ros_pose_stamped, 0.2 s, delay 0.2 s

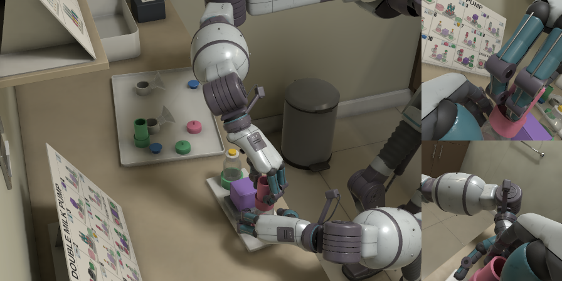R 722 159 155, -4 1 -100, -8 100 2, 28, tips 21 34 153, 33 83 154, 8 82 153. L 723 167 73, -29 -80 -53, -94 34 -1, 63, tips 21 -17 153, 34 -100 155, 9 -100 154. Base. Camera 1371 1058 1213, -38 -67 -64, -87 50 -1
right_pose: {position: {x: 0.7221, y: 0.1591, z: 0.1553}, orientation: {x: 0.043, y: -0.999, z: -0.008, w: 0.018}}
right_gripper: {position: 0.0284}
right_thumb: {thumb_x: 0.0213, thumb_y: 0.0336, thumb_z: 0.1526}
right_index: {index_x: 0.0334, index_y: 0.0829, index_z: 0.1541}
right_middle: {middle_x: 0.0084, middle_y: 0.0818, middle_z: 0.1531}
left_pose: {position: {x: 0.7230, y: 0.1670, z: 0.0733}, orientation: {x: 0.501, y: -0.718, z: 0.280, w: 0.394}}
left_gripper: {position: 0.0626}
left_thumb: {thumb_x: 0.0214, thumb_y: -0.0166, thumb_z: 0.1528}
left_index: {index_x: 0.0336, index_y: -0.0996, index_z: 0.1545}
left_middle: {middle_x: 0.0088, middle_y: -0.0997, middle_z: 0.1543}
base: {forward: 0.0000, left: 0.0000, turn_left: 0.000}

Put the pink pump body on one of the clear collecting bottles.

right_pose: {position: {x: 0.7222, y: 0.1593, z: 0.1552}, orientation: {x: 0.043, y: -0.999, z: -0.008, w: 0.018}}
right_gripper: {position: 0.0130}
right_thumb: {thumb_x: 0.0223, thumb_y: 0.0540, thumb_z: 0.1471}
right_index: {index_x: 0.0321, index_y: 0.0725, index_z: 0.1513}
right_middle: {middle_x: 0.0084, middle_y: 0.0733, middle_z: 0.1506}
left_pose: {position: {x: 0.7231, y: 0.1672, z: 0.0733}, orientation: {x: 0.501, y: -0.718, z: 0.280, w: 0.394}}
left_gripper: {position: 0.0377}
left_thumb: {thumb_x: 0.0215, thumb_y: -0.0301, thumb_z: 0.1529}
left_index: {index_x: 0.0336, index_y: -0.0859, index_z: 0.1546}
left_middle: {middle_x: 0.0088, middle_y: -0.0857, middle_z: 0.1543}
base: {forward: -0.0001, left: 0.0000, turn_left: 0.000}
